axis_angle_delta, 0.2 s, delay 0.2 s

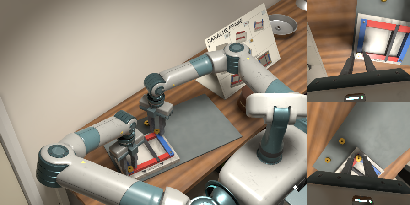R 602 -63 65, 0 0 -100, -95 -32 0, 35. L 531 143 65, -1 0 -100, 4 -100 0, 35. Base. Camera -298 698 1413, 54 -45 -71, -67 -75 -3

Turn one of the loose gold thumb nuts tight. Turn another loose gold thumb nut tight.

right position: 0.0 0.0 0.0; rotation: 0.00 0.00 1.00 62.3
left position: 0.0 0.0 0.0; rotation: 0.00 0.00 1.00 62.2
base: 0.0 0.0 0.0
